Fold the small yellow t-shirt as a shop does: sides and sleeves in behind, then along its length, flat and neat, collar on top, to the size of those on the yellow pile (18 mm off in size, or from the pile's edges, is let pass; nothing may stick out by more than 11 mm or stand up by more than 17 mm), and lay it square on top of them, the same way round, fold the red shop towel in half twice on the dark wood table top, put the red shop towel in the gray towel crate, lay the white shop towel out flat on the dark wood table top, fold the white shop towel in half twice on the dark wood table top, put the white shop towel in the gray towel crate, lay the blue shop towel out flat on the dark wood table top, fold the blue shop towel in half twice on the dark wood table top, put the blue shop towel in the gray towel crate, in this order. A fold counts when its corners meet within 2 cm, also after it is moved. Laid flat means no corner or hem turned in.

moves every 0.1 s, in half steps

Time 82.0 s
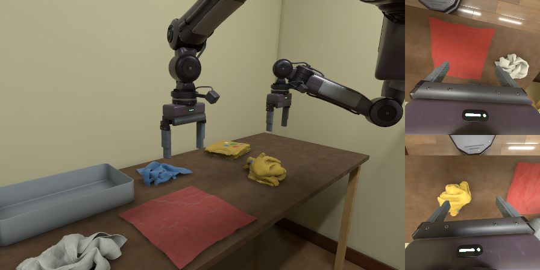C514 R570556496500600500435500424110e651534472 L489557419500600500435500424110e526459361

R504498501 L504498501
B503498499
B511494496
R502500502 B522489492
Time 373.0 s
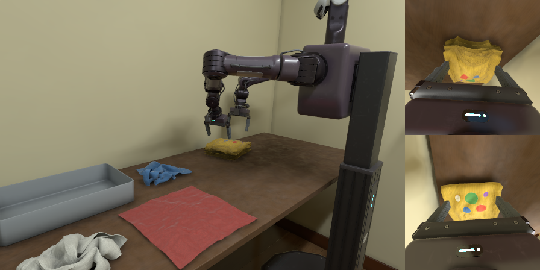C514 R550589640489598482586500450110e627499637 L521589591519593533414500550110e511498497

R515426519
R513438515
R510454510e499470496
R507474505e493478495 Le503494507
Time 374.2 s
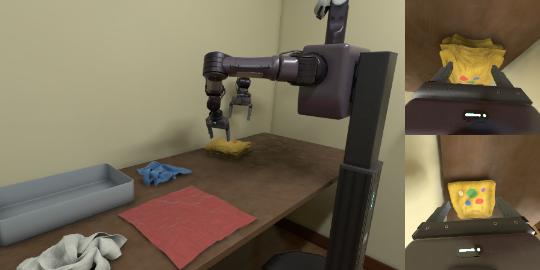C514 R552575644490598482586500450110e630491638 L523595595519593533414500550084e512500501

L513540525500500500471
L511536516
L507532505
L504528501
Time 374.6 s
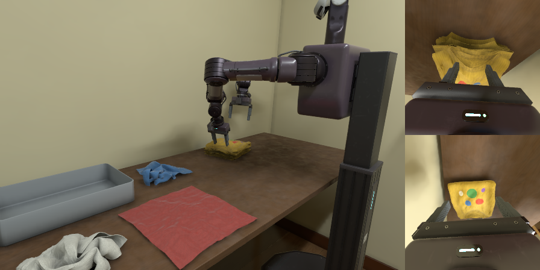C514 R552575644490598482586500450110e630491638 L524603598519593533414500550062e513504507

L502528500
L502526500
L502522498
L500520498
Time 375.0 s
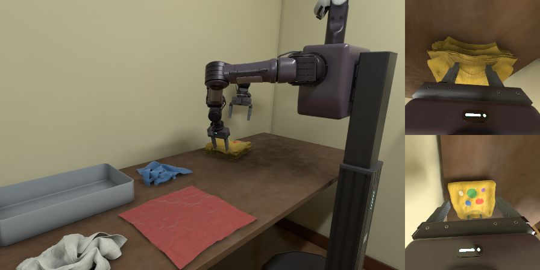C514 R552575644490598482586500450110e630491638 L524608598519593533414500550062e514508509

L502514498
L502508498
hold
L502504498
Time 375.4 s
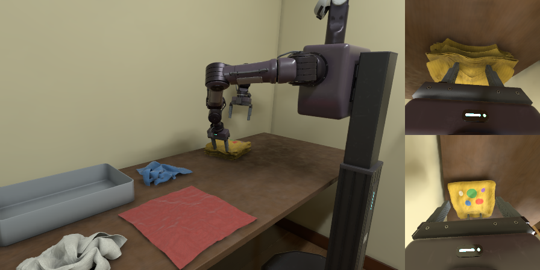C514 R552575644489598482586500450110e630491638 L524610599519592533414500550062e514509509

hold
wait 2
L501500496
L499500494
L498502489
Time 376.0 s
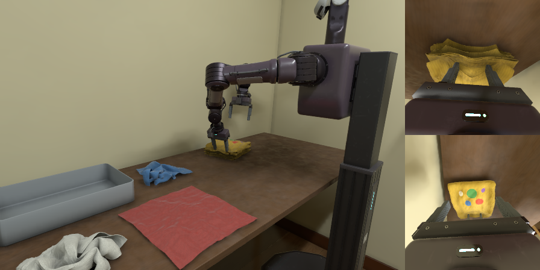C514 R552575644490598482586500450110e630491638 L524610598519592533414500550062e514509509

L496502487e500496500
L495502485
L494500487
L496500487
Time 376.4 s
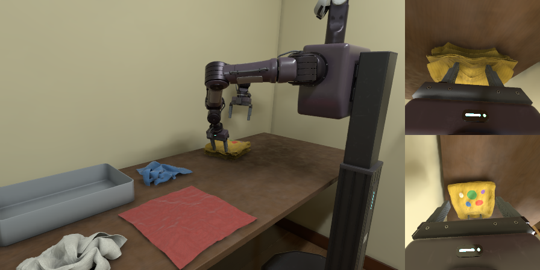C514 R552575644489598481586500450110e630490638 L523610596519592533414500550062e513508507

L496500487
L496500489
L498500491
hold
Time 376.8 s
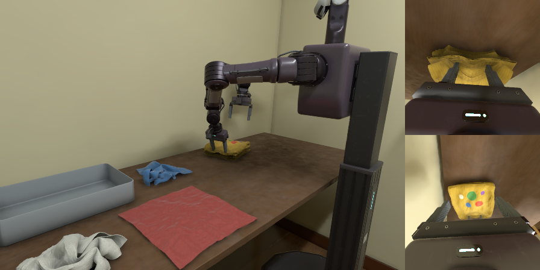C514 R552575644489598482586500450110e630490638 L522610594519592533414500550062e513508506

hold
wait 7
L500496498
L500490498500500500503
L501482496
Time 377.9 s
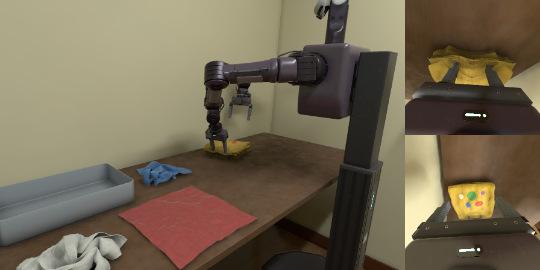C514 R552575644490598482586500450110e630490638 L522610594519592533414500550062e513507505

L502476498500500500506
L502470498
L500464498500500502522
L499460494
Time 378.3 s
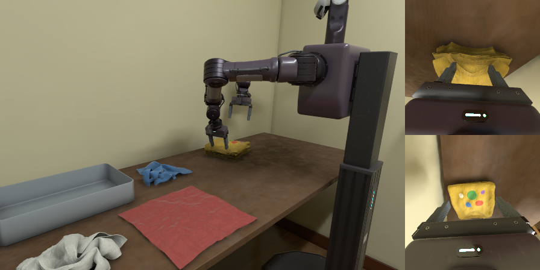C514 R552575644490598482587500450110e630490638 L522604594519593533414500550082e512505503

L500454492500500500519
L498448487e496472487
L496444487500500500511
L496450487
